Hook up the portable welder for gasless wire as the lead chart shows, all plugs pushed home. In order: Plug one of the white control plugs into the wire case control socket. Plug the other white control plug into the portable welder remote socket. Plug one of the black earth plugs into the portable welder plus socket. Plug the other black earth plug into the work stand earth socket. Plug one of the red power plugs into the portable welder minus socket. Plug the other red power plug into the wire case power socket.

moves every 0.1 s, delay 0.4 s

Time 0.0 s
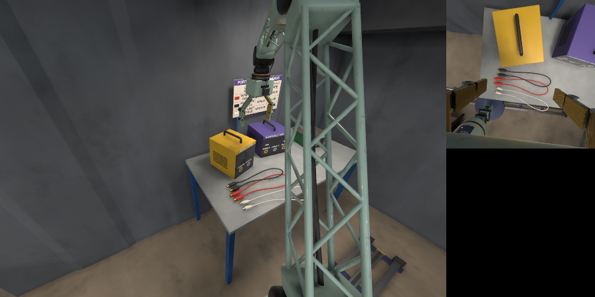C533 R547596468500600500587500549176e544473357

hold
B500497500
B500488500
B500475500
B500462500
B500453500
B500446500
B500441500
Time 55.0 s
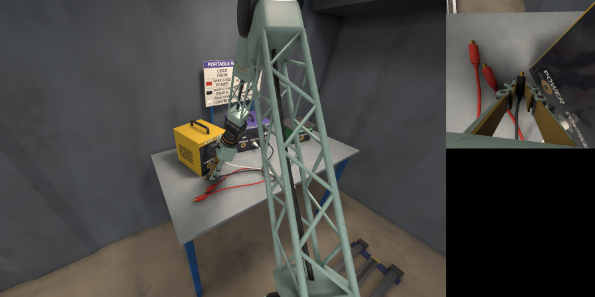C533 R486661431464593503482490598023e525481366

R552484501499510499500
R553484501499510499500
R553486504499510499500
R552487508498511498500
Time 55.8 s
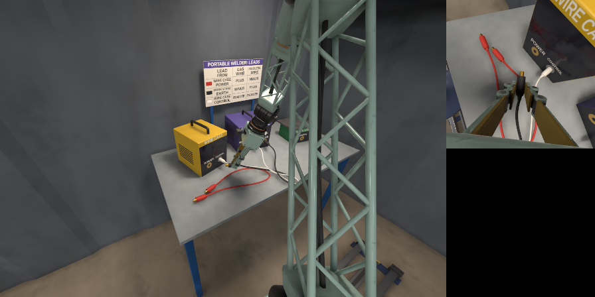C533 R521640432463593510505491599023e547469351

R549496525500512498500
R548497527500512498500
R547498530500512499500
R546500532500512499500
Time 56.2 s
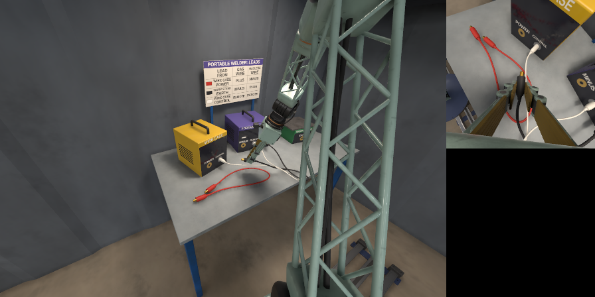C533 R543636438466593514522494597023e557469350

R546500532500511499500
R545501532501511499500
R545500533501512498500
R545500533501512498500
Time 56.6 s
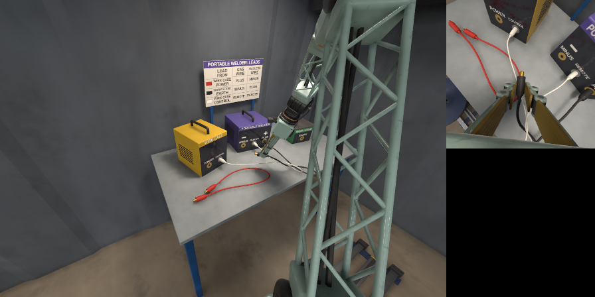C533 R564634449468593518538496592023e567473353

R544500533501512498500
R545501533501512499500
R545502532501512499500
R546503532502512499500
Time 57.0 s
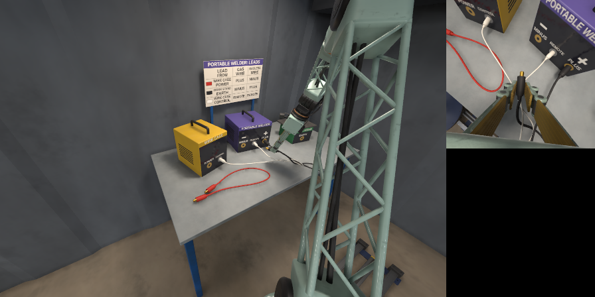C533 R583634463471593521552497585023e576480360

R545503531502512499500
R546504530501512499500
R547505529501512499500
R547507528502512499500
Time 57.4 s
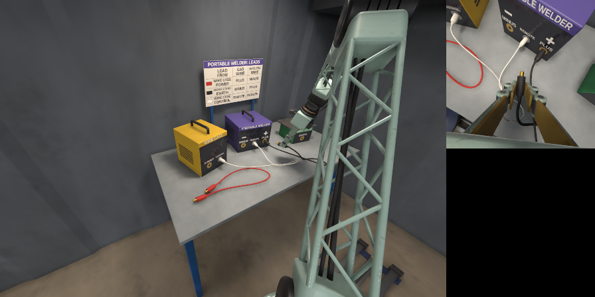C533 R602634477475594524566499575023e585489367

R548508527502512499500
R548509526502511499500
R548511525502511499500
R548512523502512499500
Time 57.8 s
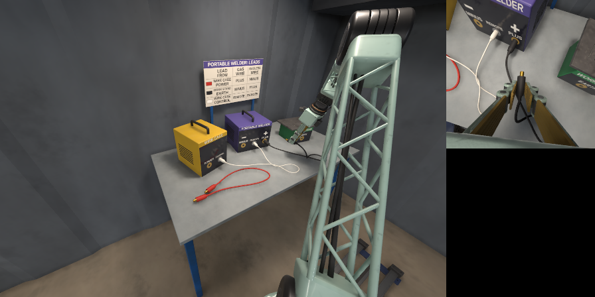C533 R622636490479594527578500563023e595500374

R548512523502512499500
R547513522502511499500
R540514522502509498500
R530516522502507498500
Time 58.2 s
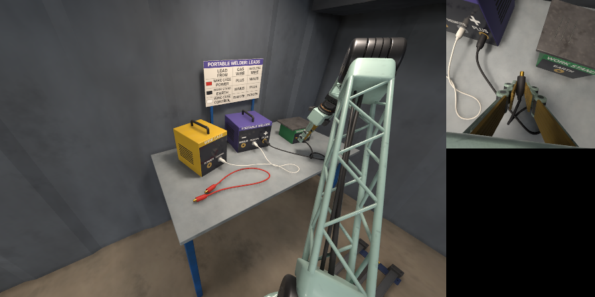C533 R643639500483594529587501549023e605513381

R517519523502505498500
R507521523502503499500
R499522522
R495519519
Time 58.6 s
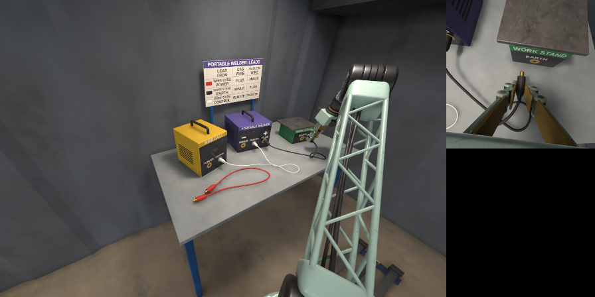C533 R662644510487594531594502535023e615530387

R496511512502500499500
R498503504
hold
hold
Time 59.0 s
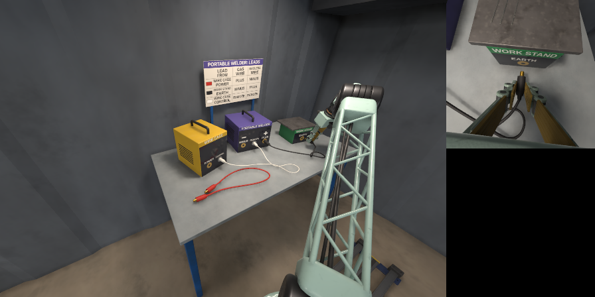C533 R667652519489594532596502530023e618545393

R500500500
hold
hold
hold
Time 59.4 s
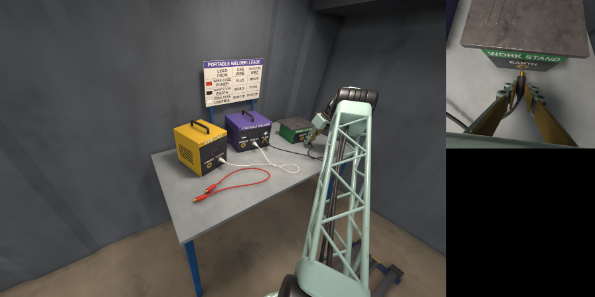C533 R666655522490594533596500529023e617547395

hold
R500499502500499499500
R499499504500498499500
R498499505
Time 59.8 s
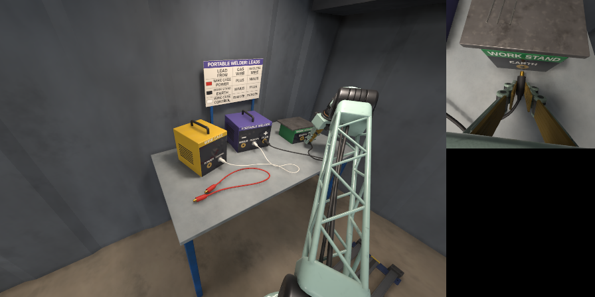C533 R666655522490594533596500529023e617547395

R499500506500498500500
R499500505
R499501505
R498500506
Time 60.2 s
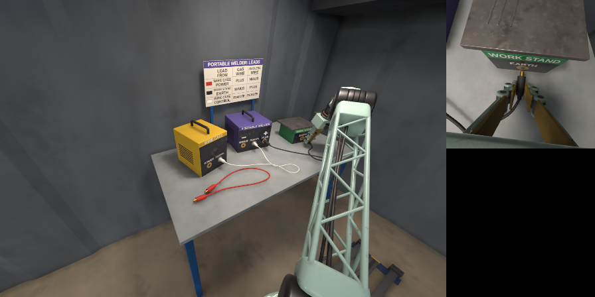C533 R665655523490594533595500530023e617548395

R499500506
R498500505
R498500505
R498500507
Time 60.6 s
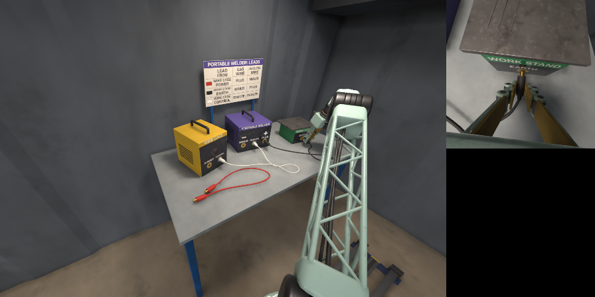C533 R665655525489594533595500531023e617552397

R498500508
R498500508
R497500508
R497500510
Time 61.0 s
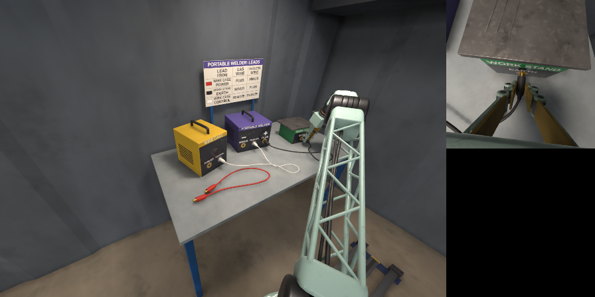C533 R664655527489594532595500531023e616555398

R497500511
R497501511
hold
hold
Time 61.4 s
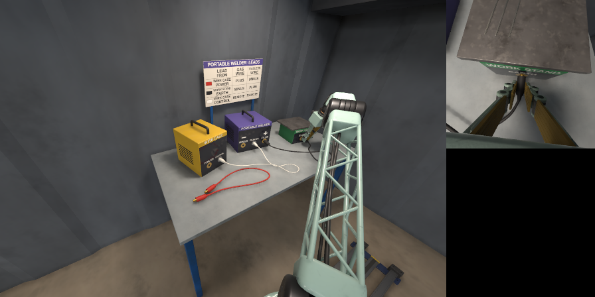C533 R663655528489594531595500532023e616558400

hold
R498500505
R499500503
R500500500
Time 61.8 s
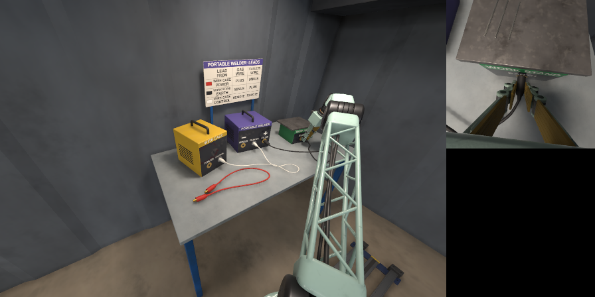C533 R663655529489594531595501532023e616561401

R500500499
hold
hold
R498499504
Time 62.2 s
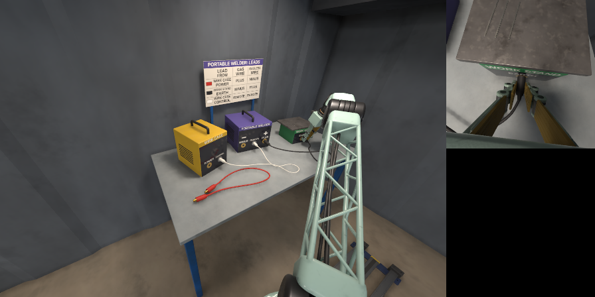C533 R663655529489594532595500532023e616559400

R497499508
R497500508
R498500507502501500514
R499500505
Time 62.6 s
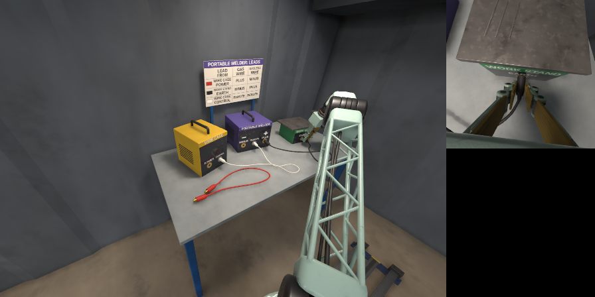C533 R663655529489594533595500531023e616556399

R500500503
R501501498
R502500496
R501499497501500500500
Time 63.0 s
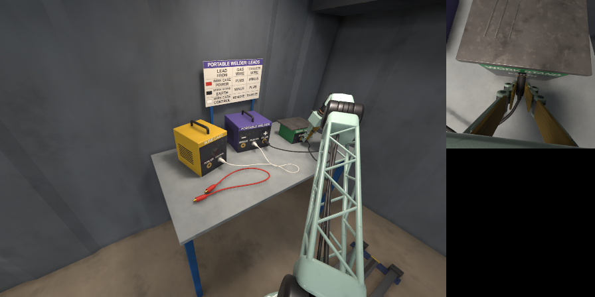C533 R663655529489594531595500532024e616561401

hold
hold
hold
R501486499
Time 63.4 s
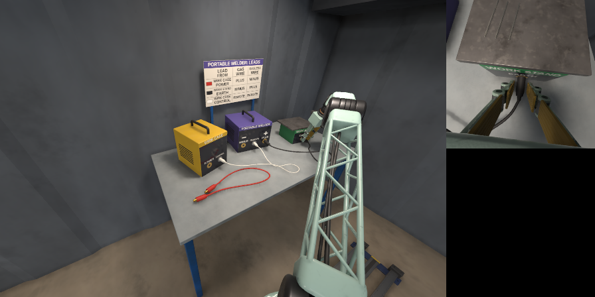C533 R663655529489594533595500531037e616557399

R498473496500499500500
R486468488500495500500
R472476479499490500500
R461482473499487500500
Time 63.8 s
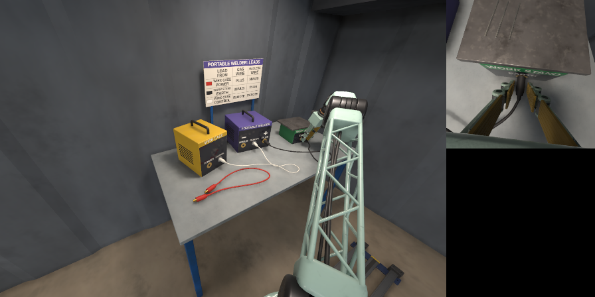C533 R663655529489594533595500531037e616556399

R457485471499486500500
R455489470499485501500
R454490470498484501510
R455491470498484501500
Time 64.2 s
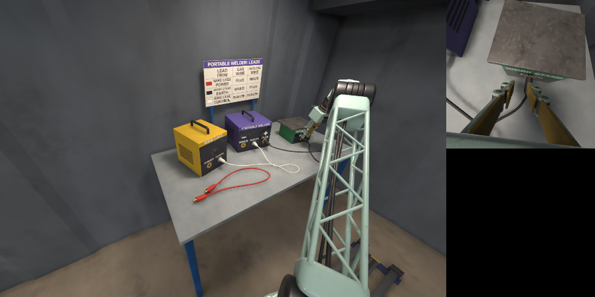C533 R655643523487594533591499540037e612542395

R454492470497484501500
R454493470497484501500
R454494470497484502500
R455495470498484502500
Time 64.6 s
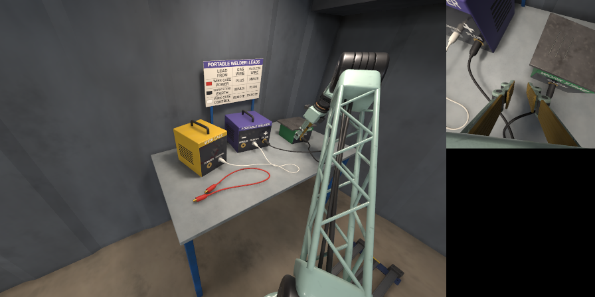C533 R636638510481593531581497559037e604520386

R454496470498484502500
R453497470497484502500
R454498471497484501500
R454498471498484501500
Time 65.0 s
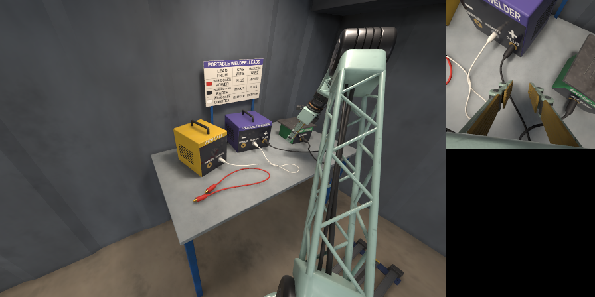C533 R617635497475593525565497576047e595506380

R454499470498484501500
R455500470497484502500
R454500470497484502500
R454501470498483501500
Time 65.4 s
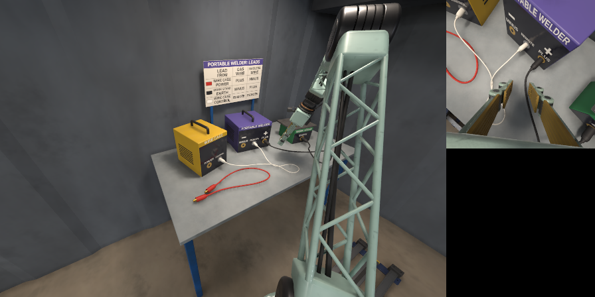C533 R597634484470594519547497588047e586496374

R454500471498484501500
R454500471498484501500
R454500470498484501500
R454500470498484501500
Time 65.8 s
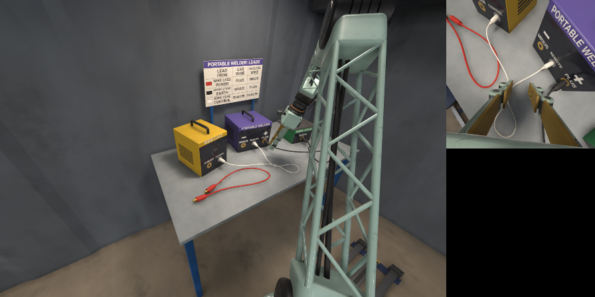C533 R577634471466594511526498597047e577488370

R454501470498484501500
R454501471498484502500
R454501470498484502500
R454502470498484501500
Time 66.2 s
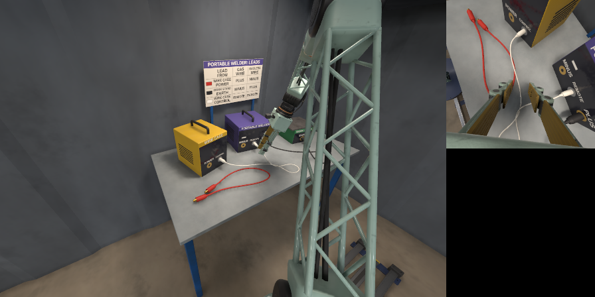C533 R558634458465594503503498600047e567482366

R454501470498484501500
R454502471498484501500
R455502471498484501500
R454502470498484501500
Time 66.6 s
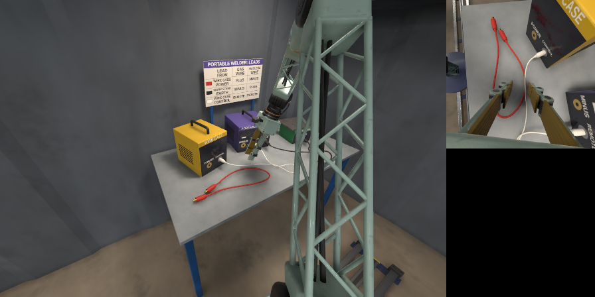C533 R538635444465594495480498598047e556478362

R454503470498485501500
R454504470498485501500
R455503471499485502500
R456504472499485502500
